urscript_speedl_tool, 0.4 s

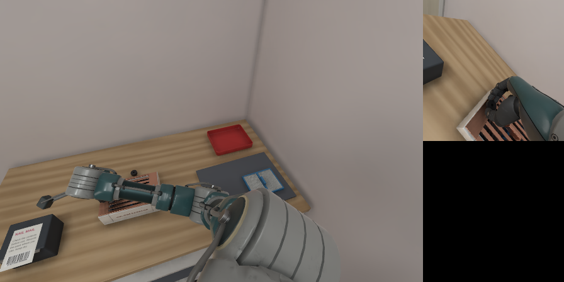R -382 611 361, 1 100 0, -54 0 84, 18, tips 17 30 124, 23 62 125, 6 64 124, -10 40 63, -21 39 57. Base. Head -64 44. Camera 693, 0 69 72, 100 0 0

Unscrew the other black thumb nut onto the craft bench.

speedl(in_tool([0.000, 0.001, 0.002, 0.01, -0.01, -1.97]), a=5)
rq_move(247)
set_thumb([0.000, 0.000, 0.000])
set_index([0.000, 0.000, 0.000])
set_middle([0.000, 0.000, 0.000])
set_ring([0.000, 0.000, -0.006])
set_little([-0.001, 0.001, -0.008])
set_base([0.000, 0.000, 0.000])
set_head([0.00, 0.00])
